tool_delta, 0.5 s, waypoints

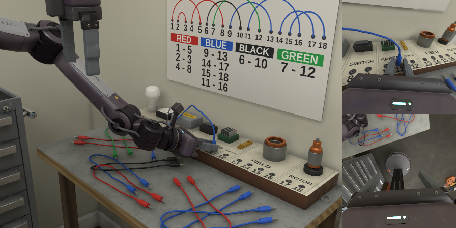R -156 133 633, 0 100 0, 52 0 -85, 110. L 119 457 990, 85 33 40, 43 0 -90, 21. Base. Camera 512, 0 34 94, 100 0 0

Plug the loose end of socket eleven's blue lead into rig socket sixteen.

R500500500 L504499477499498498500 B500500500
